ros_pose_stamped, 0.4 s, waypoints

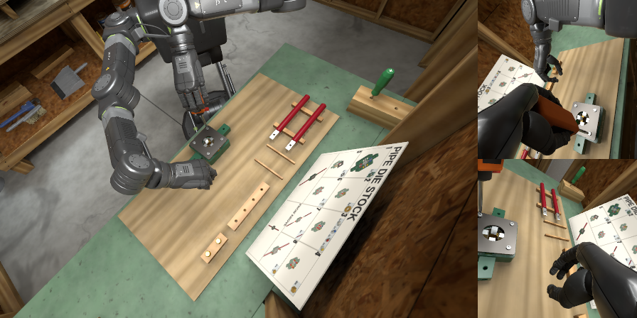R 672 -132 129, 0 0 -100, 1 100 0, 15, tips 15 32 124, 24 62 125, 6 62 125, -10 40 66, -22 39 59. L 469 -72 223, 3 3 -100, -96 27 -2, 36, tips 16 -21 124, 22 -72 126, 4 -72 126, -12 -69 121, -28 -68 109. Base. Camera 933 -42 742, -41 5 -91, 34 93 -10
right_pose: {position: {x: 0.6722, y: -0.1323, z: 0.1287}, orientation: {x: -0.003, y: -1.000, z: 0.000, w: 0.001}}
right_gripper: {position: 0.0152}
right_thumb: {thumb_x: 0.0150, thumb_y: 0.0317, thumb_z: 0.1242}
right_index: {index_x: 0.0236, index_y: 0.0618, index_z: 0.1254}
right_middle: {middle_x: 0.0057, middle_y: 0.0619, middle_z: 0.1252}
right_ring: {ring_x: -0.0096, ring_y: 0.0403, ring_z: 0.0657}
right_little: {little_x: -0.0216, little_y: 0.0391, little_z: 0.0591}
left_pose: {position: {x: 0.4691, y: -0.0724, z: 0.2232}, orientation: {x: -0.605, y: 0.796, z: 0.004, w: 0.019}}
left_gripper: {position: 0.0357}
left_thumb: {thumb_x: 0.0155, thumb_y: -0.0214, thumb_z: 0.1244}
left_index: {index_x: 0.0224, index_y: -0.0720, index_z: 0.1256}
left_middle: {middle_x: 0.0040, middle_y: -0.0721, middle_z: 0.1256}
left_ring: {ring_x: -0.0121, ring_y: -0.0687, ring_z: 0.1205}
left_little: {little_x: -0.0279, little_y: -0.0680, little_z: 0.1094}
base: {forward: 0.0000, left: 0.0000, turn_left: 0.000}

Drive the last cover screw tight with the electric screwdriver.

right_pose: {position: {x: 0.6716, y: -0.1323, z: 0.1291}, orientation: {x: -0.003, y: -1.000, z: 0.000, w: 0.001}}
right_gripper: {position: 0.0151}
right_thumb: {thumb_x: 0.0152, thumb_y: 0.0315, thumb_z: 0.1242}
right_middle: {middle_x: 0.0057, middle_y: 0.0614, middle_z: 0.1252}
right_ring: {ring_x: -0.0096, ring_y: 0.0404, ring_z: 0.0652}
right_little: {little_x: -0.0214, little_y: 0.0391, little_z: 0.0590}
left_pose: {position: {x: 0.4684, y: -0.0742, z: 0.2073}, orientation: {x: -0.605, y: 0.796, z: 0.004, w: 0.019}}
left_gripper: {position: 0.0204}
left_thumb: {thumb_x: 0.0194, thumb_y: -0.0621, thumb_z: 0.1089}
left_index: {index_x: 0.0210, index_y: -0.0499, index_z: 0.1186}
left_middle: {middle_x: 0.0048, middle_y: -0.0600, middle_z: 0.1217}
left_ring: {ring_x: -0.0114, ring_y: -0.0621, ring_z: 0.1186}
left_little: {little_x: -0.0278, little_y: -0.0678, little_z: 0.1094}
base: {forward: 0.0001, left: -0.0002, turn_left: 0.000}
